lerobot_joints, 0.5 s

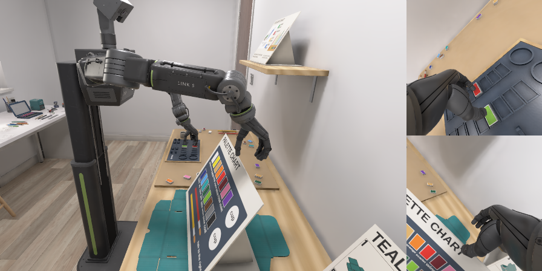R joints 103 56 -116 50 119 -58 -25, 609 -491 290, -16 1 -99, 97 21 -15, 47, tips 13 9 104, 18 69 105, 3 69 105, -11 69 102, -23 71 91. L joints 55 47 -97 116 25 -69 87, 409 143 47, -18 -1 -98, -98 -3 18, 28, tips 13 -12 104, 12 -69 106, 5 -36 62, -8 -33 55, -18 -32 50. Torso joints 866. Base. Camera 477 -1075 563, 0 93 -36, 100 1 3
{"right_j1.pos": 102.9, "right_j2.pos": 56.3, "right_j3.pos": -115.7, "right_j4.pos": 49.9, "right_j5.pos": 118.7, "right_j6.pos": -57.9, "right_j7.pos": -24.8, "right_grip.pos": 58, "right_thumb_x.pos": 12.6, "right_thumb_y.pos": 9.4, "right_thumb_z.pos": 104.5, "right_index_x.pos": 17.7, "right_index_y.pos": 68.7, "right_index_z.pos": 105.2, "right_middle_x.pos": 3.4, "right_middle_y.pos": 68.5, "right_middle_z.pos": 105.2, "right_ring_x.pos": -10.5, "right_ring_y.pos": 68.8, "right_ring_z.pos": 102.1, "right_little_x.pos": -23.0, "right_little_y.pos": 70.8, "right_little_z.pos": 91.5, "left_j1.pos": 55.0, "left_j2.pos": 47.2, "left_j3.pos": -97.2, "left_j4.pos": 116.3, "left_j5.pos": 24.8, "left_j6.pos": -69.1, "left_j7.pos": 87.4, "left_grip.pos": 35, "left_thumb_x.pos": 12.8, "left_thumb_y.pos": -11.9, "left_thumb_z.pos": 104.5, "left_index_x.pos": 12.2, "left_index_y.pos": -68.5, "left_index_z.pos": 106.1, "left_middle_x.pos": 5.4, "left_middle_y.pos": -36.3, "left_middle_z.pos": 62.4, "left_ring_x.pos": -7.9, "left_ring_y.pos": -33.5, "left_ring_z.pos": 55.2, "left_little_x.pos": -17.7, "left_little_y.pos": -32.3, "left_little_z.pos": 49.8, "t1.pos": 866.1, "forward.pos": 0.0, "left.pos": 0.0, "turn_left.pos": 0.0}

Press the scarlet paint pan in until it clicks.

{"right_j1.pos": 103.1, "right_j2.pos": 56.5, "right_j3.pos": -115.7, "right_j4.pos": 50.1, "right_j5.pos": 118.6, "right_j6.pos": -57.9, "right_j7.pos": -24.6, "right_grip.pos": 58, "right_thumb_x.pos": 12.5, "right_thumb_y.pos": 9.7, "right_thumb_z.pos": 104.5, "right_index_x.pos": 17.6, "right_index_y.pos": 68.8, "right_index_z.pos": 105.1, "right_middle_x.pos": 3.5, "right_middle_y.pos": 68.7, "right_middle_z.pos": 105.2, "right_ring_x.pos": -10.5, "right_ring_y.pos": 69.4, "right_ring_z.pos": 101.7, "right_little_x.pos": -22.7, "right_little_y.pos": 70.3, "right_little_z.pos": 91.4, "left_j1.pos": 55.9, "left_j2.pos": 48.8, "left_j3.pos": -95.7, "left_j4.pos": 118.4, "left_j5.pos": 26.9, "left_j6.pos": -72.0, "left_j7.pos": 89.0, "left_grip.pos": 35, "left_thumb_x.pos": 12.7, "left_thumb_y.pos": -9.9, "left_thumb_z.pos": 104.5, "left_index_x.pos": 14.5, "left_index_y.pos": -66.0, "left_index_z.pos": 105.8, "left_middle_x.pos": 5.4, "left_middle_y.pos": -36.1, "left_middle_z.pos": 61.9, "left_ring_x.pos": -8.0, "left_ring_y.pos": -33.4, "left_ring_z.pos": 55.2, "left_little_x.pos": -17.3, "left_little_y.pos": -32.4, "left_little_z.pos": 49.2, "t1.pos": 866.0, "forward.pos": -0.1, "left.pos": 0.0, "turn_left.pos": 0.0}
